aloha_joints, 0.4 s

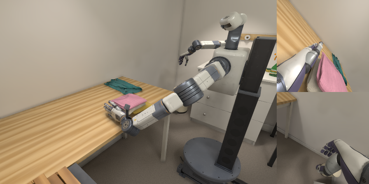R joints 128 79 -122 128 -112 69 -122, 479 -329 914, 0 0 -100, 100 -9 0, 44, tips 15 17 124, 21 76 126, 4 77 125, -12 77 122, -28 78 109. L joints 51 88 -95 67 42 62 136, 482 567 841, 44 -90 -2, -90 -44 5, 30, tips 55 -104 74, 27 -144 97, 4 -153 102, -17 -142 101, -38 -123 85. Torso joints 561. Base. Camera -100 1161 1315, 55 -72 -42, -79 -61 1
[0.884, 1.536, -1.661, 1.175, 0.735, 1.086, 2.377, 0.31, 0.055, -0.104, 0.074, 0.027, -0.144, 0.097, 0.004, -0.153, 0.102, -0.017, -0.142, 0.101, -0.038, -0.123, 0.085, 2.236, 1.377, -2.124, 2.233, -1.949, 1.199, -2.128, 0.46, 0.015, 0.017, 0.124, 0.021, 0.076, 0.126, 0.004, 0.077, 0.125, -0.012, 0.077, 0.122, -0.028, 0.078, 0.109, 0.561, 0.000, 0.000, 0.000]

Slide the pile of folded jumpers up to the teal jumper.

[0.899, 1.571, -1.644, 1.228, 0.704, 1.042, 2.388, 0.30, 0.055, -0.104, 0.074, 0.027, -0.143, 0.097, 0.004, -0.153, 0.102, -0.017, -0.144, 0.098, -0.043, -0.122, 0.085, 2.236, 1.376, -2.124, 2.233, -1.949, 1.200, -2.128, 0.46, 0.015, 0.017, 0.124, 0.021, 0.076, 0.126, 0.004, 0.077, 0.125, -0.012, 0.077, 0.121, -0.028, 0.079, 0.109, 0.561, 0.000, 0.000, 0.000]
